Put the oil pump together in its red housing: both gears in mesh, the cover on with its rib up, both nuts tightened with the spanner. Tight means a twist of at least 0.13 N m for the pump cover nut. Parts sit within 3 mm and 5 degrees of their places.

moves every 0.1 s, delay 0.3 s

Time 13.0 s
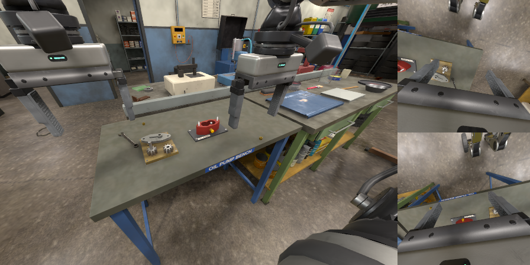C536 R533538314500600500411500454110e599487285 L453535302500600500411500454110e408492247 E473536

hold
B500500498
B500500492
B500500484
B500500476
R501500500 B500500468
L501500500 B500500460
B500500453
B500500447
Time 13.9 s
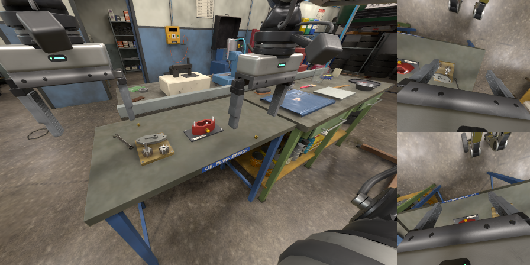C536 R533538314500600500411500455110e600487284 L453535302500600500411500454110e409492248 E473536

B500500441
L500500501 B500500435
R501500500 B500500430
B500500426
B500500422
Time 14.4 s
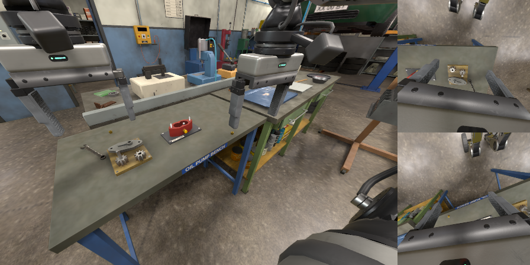C536 R533538314500600500411500454110e600487285 L453535302500600500411500455110e408492247 E473536

B500500419
B500500417
L501500500 B500500416
B500500415
B500500416
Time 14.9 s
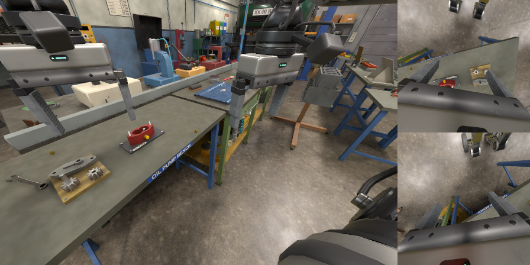C536 R534538314500600500411500454110e600488285 L453535303500600500411500455110e408492247 E473536

B500500417
B500500419
B500500421
B500500424
B500500428
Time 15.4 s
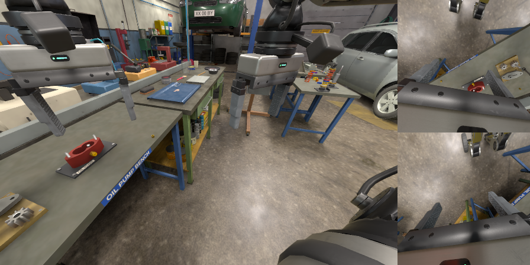C536 R534538314500600500411500454110e600488285 L453535303500600500411500455110e409492247 E473536

B500500433
B500500439
L499500499 B500500445
B500500451
R499500500 B500500458
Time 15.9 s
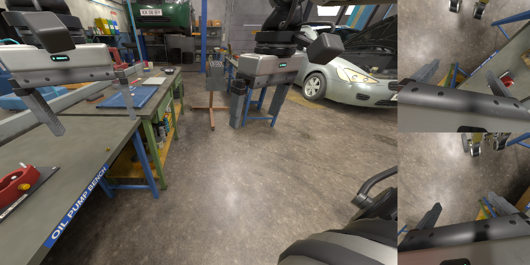C536 R534538314500600500411500454110e600488285 L453535303500600500411500454110e409492247 E473536

B500500466
B500500473
B500500481
L499500500 B500500489
R499500500 B501500498
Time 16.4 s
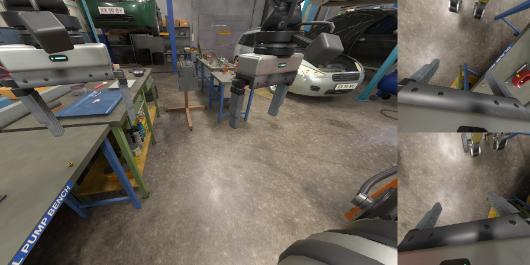C536 R533538314500600500411500454110e600488284 L453535302500600500411500454110e408492248 E473536

B504500507
B508500518
B514500529
L499500500 B519501539
R499500501 B524501547
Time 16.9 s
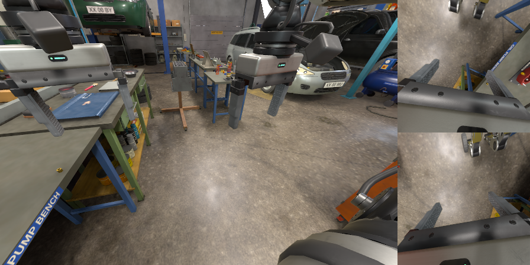C536 R533538314500600500411500454110e599487285 L453535302500600500411500454110e408492247 E473536

B527501556
R499500500 L499500500 B531502563
B534502570
R498500500 B537503575
B538503578
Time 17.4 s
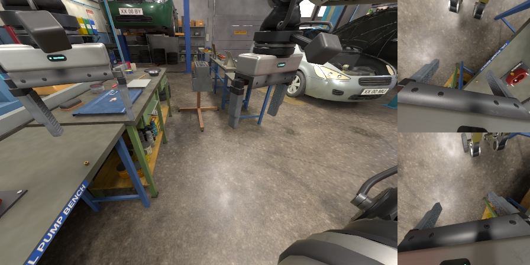C536 R533538314500600500411500454110e599487285 L453535302500600500411500454110e408492247 E473536

B539503580
B539503581
R500500500 B539503581
B538503579
B537502575
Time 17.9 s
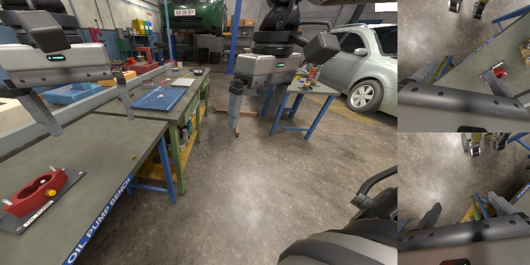C536 R533538314500600500411500454110e596487290 L453535302500600500411500454110e406492246 E473536

L500500499 B534502570
B531502564
B528502557
B524501549
B519501540
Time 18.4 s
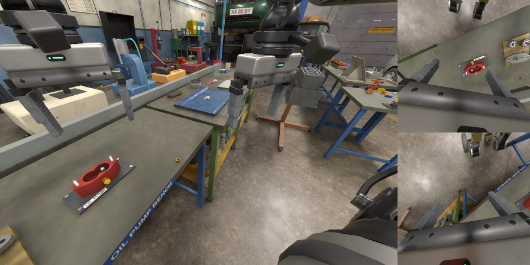C536 R533538314500600500411500454110e599487285 L453535302500600500411500455110e408492246 E473536

R502500499 L501500500 B514500530
B509500520
B505500509
L502500500
hold
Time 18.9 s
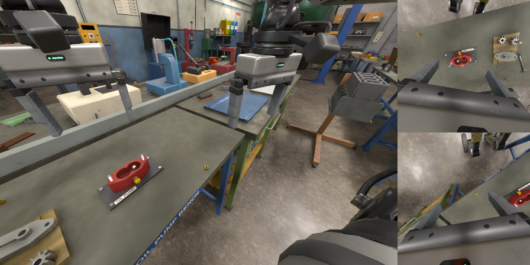C536 R533538314500600500411500454110e599487285 L453535302500600500411500454110e408492247 E473536

hold
hold
R500500500
hold
hold
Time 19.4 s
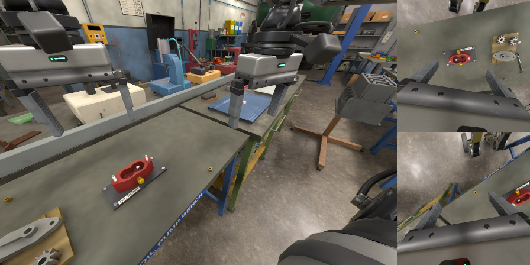C536 R533538314500600500411500454110e599487285 L453535302500600500411500455110e408492247 E473536

E506501
E527506
E558513
E589520
E606524
E603523
E579518
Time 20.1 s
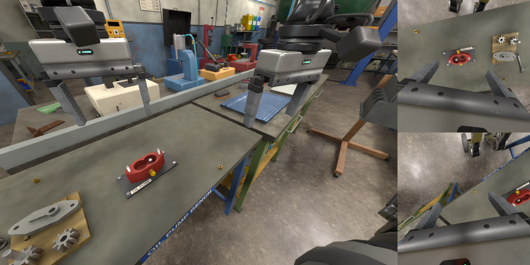C537 R545538309500600500406500467110e606487271 L464534308500600500406500467110e412491260 E481537

hold
hold
hold
hold
hold
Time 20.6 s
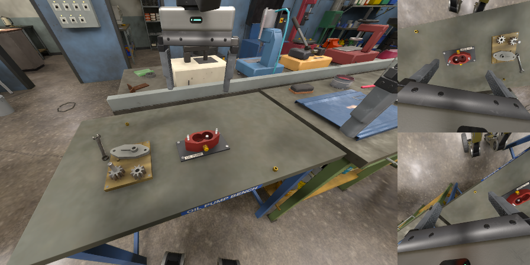C543 R576535284500600500400500510110e616484224 L502532318500600500400500510110e435489296 E506543

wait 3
R502500500500501500500
R505500499501503501500
R509500498501504501500
R512501497501506502500e506508489
R515501497502508503500e507511486
R517502496502509503500e509515485
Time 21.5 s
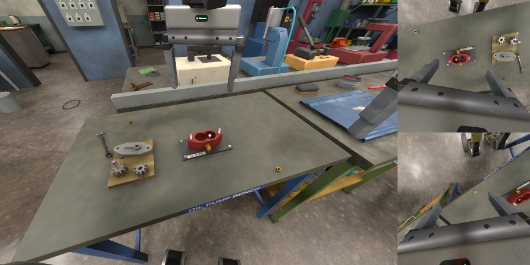C543 R578535283499600501401499514110e617486221 L503532318500600500401500511110e435489296 E507543

R519504495502510504500e511520485
R519507495502510505500e512524485
R518509495501510506500e512527486
R516512495501510506500e512530489
R514514496500509506500
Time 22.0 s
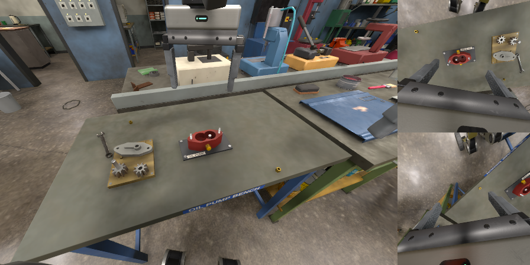C543 R586536281494600504404493527110e621493215 L503532318500600500401500511110e435489296 E507543

R510517498500508507500
R506519501499507507500e511536502
R501520504499505507500e510537508
R496519506498503506500e508534515
R491518508498501504500e508533520
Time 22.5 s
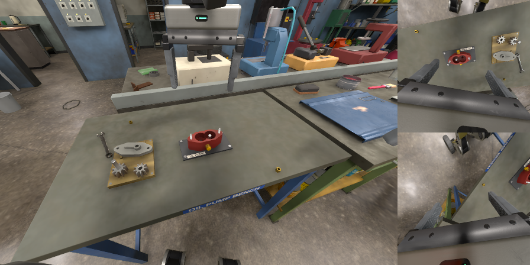C543 R594543279483598508412481543110e627509210 L503532318500600500401500511110e435489296 E507543

R488518510497499503500
R485516513498497502500e504527529
R483513514498496500500e501520531 Le500500500
R481510514498495498500e500512533
R480507514498495495500e497508537
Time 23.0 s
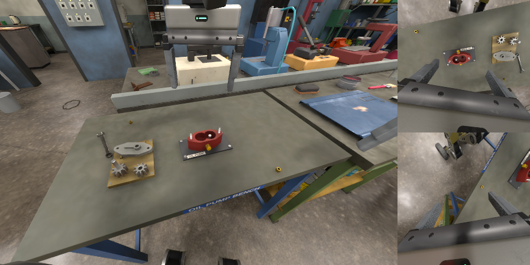C543 R591553283473596505416474548110e632527218 L503532318500600500401500511110e435489296 E507543

R481505514499495494500e496505535
R483504512499494493500e495501532
R484502511500495493500e494496529
R486500511500496492500e493494528
R488499509501496492500e493492524
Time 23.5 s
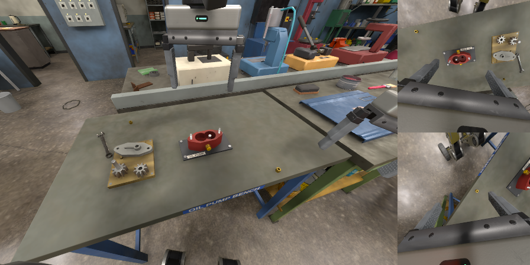C543 R580558291479598499410481540110e630534240 L503532318500600500401500511110e435489296 E507543

R491499508501496492500e494491520
R493498506501497493500e494491516 Le500500500
R495498505501498494500e495492512
R496499504501499496500e496495509
R498499502501499497500e498497505
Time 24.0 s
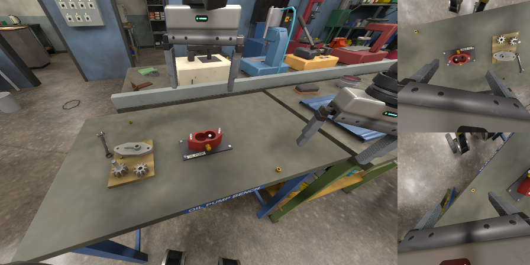C543 R574559296494600499406495533110e626530252 L503532318500600500401500511110e435489296 E507543

R499499501e499497502
hold
hold
hold
hold
